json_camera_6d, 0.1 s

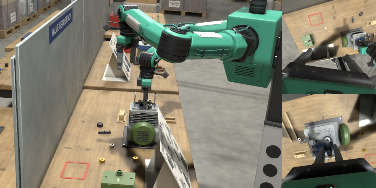R 21 32 2051, -6 94 35, -2 35 -94, 29. L -62 -127 1741, -6 94 34, 41 -29 87, 110. Base. Camera 933, 6 -94 -34
{"right": {"position": [0.021, 0.032, 2.051], "rotation": [0.998, 0.060, 0.003, -0.018, 0.345, -0.938], "gripper": 0.029}, "left": {"position": [-0.062, -0.127, 1.741], "rotation": [-0.912, -0.195, 0.361, 0.405, -0.291, 0.867], "gripper": 0.110}, "base": [0.000, 0.000, 0.000]}

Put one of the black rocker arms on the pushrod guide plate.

{"right": {"position": [0.020, 0.032, 2.051], "rotation": [0.998, 0.057, 0.001, -0.019, 0.347, -0.938], "gripper": 0.032}, "left": {"position": [-0.061, -0.127, 1.741], "rotation": [-0.912, -0.194, 0.361, 0.405, -0.290, 0.867], "gripper": 0.110}, "base": [0.000, 0.000, 0.000]}
